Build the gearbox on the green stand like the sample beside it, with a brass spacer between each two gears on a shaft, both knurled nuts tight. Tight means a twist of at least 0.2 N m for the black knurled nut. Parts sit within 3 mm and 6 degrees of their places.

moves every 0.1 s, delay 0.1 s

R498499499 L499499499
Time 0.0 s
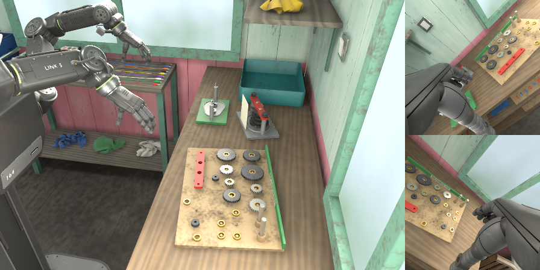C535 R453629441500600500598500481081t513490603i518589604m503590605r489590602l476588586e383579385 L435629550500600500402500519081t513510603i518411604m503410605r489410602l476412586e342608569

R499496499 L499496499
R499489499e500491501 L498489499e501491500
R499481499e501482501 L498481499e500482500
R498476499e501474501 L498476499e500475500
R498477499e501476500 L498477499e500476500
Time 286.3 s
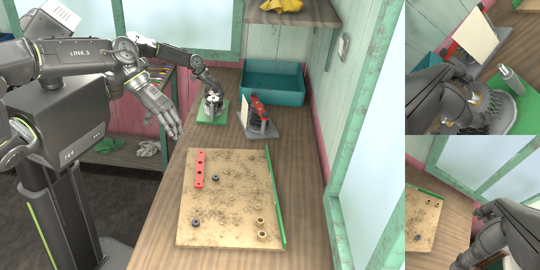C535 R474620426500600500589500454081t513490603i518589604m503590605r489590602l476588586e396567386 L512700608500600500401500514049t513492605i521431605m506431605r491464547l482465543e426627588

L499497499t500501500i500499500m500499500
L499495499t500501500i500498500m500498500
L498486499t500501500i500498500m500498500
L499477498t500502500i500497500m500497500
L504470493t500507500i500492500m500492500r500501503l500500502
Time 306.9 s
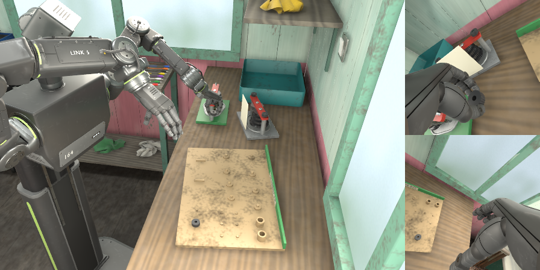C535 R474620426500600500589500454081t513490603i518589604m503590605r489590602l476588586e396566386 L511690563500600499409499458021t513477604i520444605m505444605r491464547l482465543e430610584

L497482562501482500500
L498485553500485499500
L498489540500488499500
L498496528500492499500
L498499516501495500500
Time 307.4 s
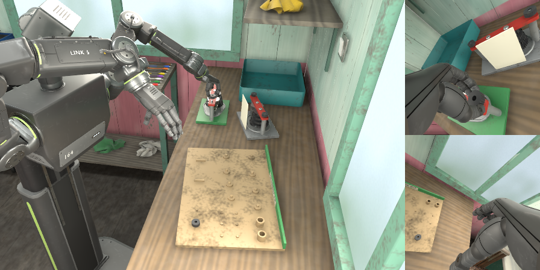C535 R474620426500600500589500454081t513490603i518589604m503590605r489590602l476588586e396566386 L510684588500600499421500438021t513477604i520444605m505444605r491464547l482465543e425605583

L499501508
L499500502
hold
hold
hold
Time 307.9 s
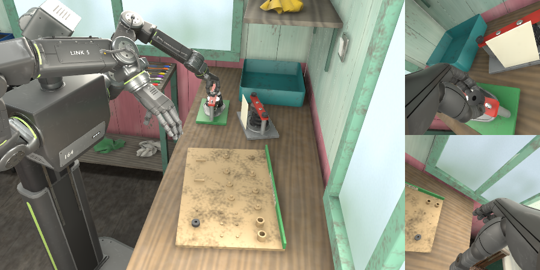C535 R474620426500600500589500454081t513490603i518589604m503590605r489590602l476588586e396566386 L510684592500600500424500435021t513477604i520444605m505444605r491464547l482465543e425605583

L498500499
L497502499
L497504499t500488497m501505498
L498505499
L498505499
L498505499
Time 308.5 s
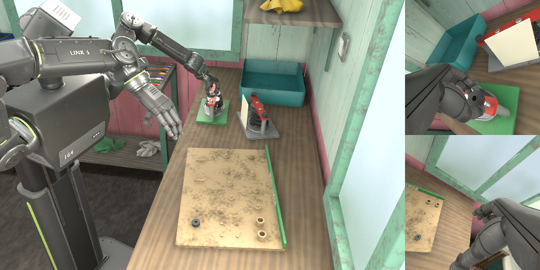C535 R474620426500600500589500454081t513490603i518589604m503590605r489590602l476588586e396566386 L510686592500600500424500435021t513478604i520444605m506444605r491464547l482465543e425606583

L498505500
L499505500
L499505500
L499505499
L499504499
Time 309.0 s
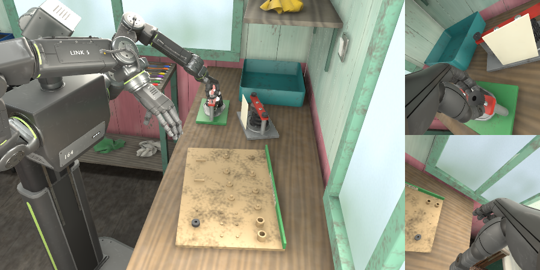C535 R474620426500600500589500454081t513490603i518589604m503590605r489590602l476588586e396566386 L510688592500600500424500435021t513478604i520444605m506444605r491464547l482465543e426607584

L498504500
L498503500
L498504500
L499503499
L499504499t502487497
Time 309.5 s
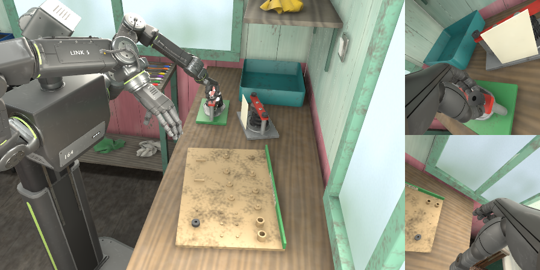C535 R474620426500600500589500454081t513490603i518589604m503590605r489590602l476588586e396566386 L510690592500600500424500435021t513478604i520444605m506444605r491464547l482465543e427607584

L499504499
L499505500
hold
hold
hold
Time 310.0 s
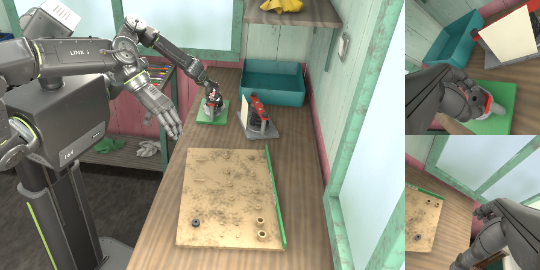C535 R474620426500600500589500454081t513490603i518589604m503590605r489590602l476588586e396566386 L510693592500600500424500435021t513478604i520444605m506444605r491464547l482465543e428608584

hold
L500500501t501493499i499504499m500502500
L503500503t500501500i500501500m500501500
L505500505i500499500m500499500
L506501506t500500499i500498500m500497500
L506501507t500499499i500496500m500496500
L507501507t500498499i500496500m500496500
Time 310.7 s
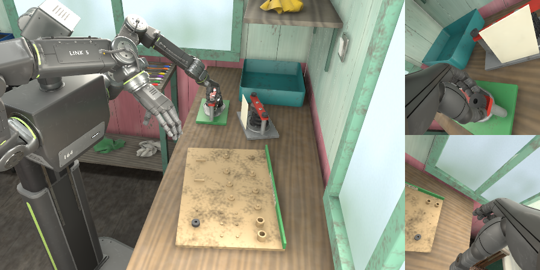C535 R474620425500600500589500454081t513490603i518589604m503590605r489590602l476588586e396566386 L511693593500600500424500435029t513485605i520444605m506443605r491464547l482465543e429609584

L507501507t500500499i500491500m500492500r500501503l500501503
L507502507t500504500i500487500m500487500l500501502
L507502508t500507500i500484500m500484500r500502506l501502504e504507501
L507502508t500511500i500483500m500483500r500500503l500501502
L505501511t500512499i499488500m499486500r500499503l501502503
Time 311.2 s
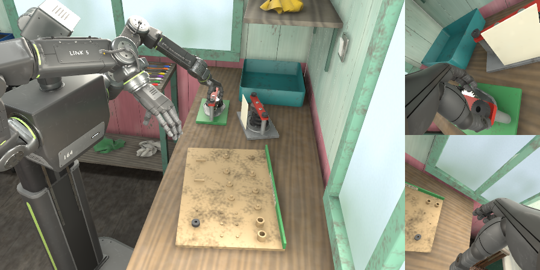C535 R474620426500600500589500454081t513490603i518589604m503590605r489590602l476588586e396566386 L514693595500600500424500435058t513500604i520429606m506429605r491465550l482466545e431610584

L504500515i500491500r500500502l501501502
L503499517t500502499r500500502l501501502
L504499516t498496501i500498500
L508499514t498492503r500501501l500500501
L513500509t500490503
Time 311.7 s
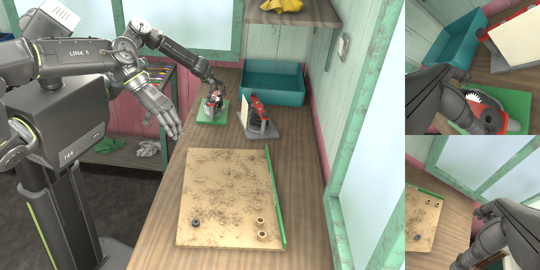C535 R474620425500600500589500454081t513490603i518589604m503590605r489590602l476588586e396567386 L516693601500600500424500435081t512517601i520414605m505415605r492465554l482468549e432612584

L516500502t502489504
L517500494t505488504r500500501l500499501
L516499487t507491503r500500501
L512499481t509495502
L505499479t510499500
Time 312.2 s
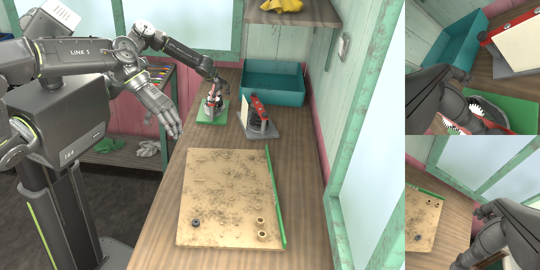C535 R474620426500600500589500454081t513490603i518589604m503590605r489590602l476588586e396567386 L522694602500600500424500435076t506503604i520414605m505415605r492466555l482467550e436614584

L496499481t503502500
L488499489t499504499
L482499496t497504499
L481499502
L482499507t497503500
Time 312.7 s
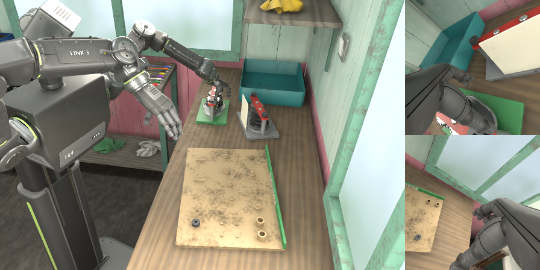C535 R474620426500600500589500454081t513490603i518589604m503590605r489590602l476588586e396567386 L522694596500600500424500435078t515505605i520414605m505415605r492466556l482467550e436614584

L485499511
L488499514t491503499
L493499517t488499500
L499499518
L506500516t486489503
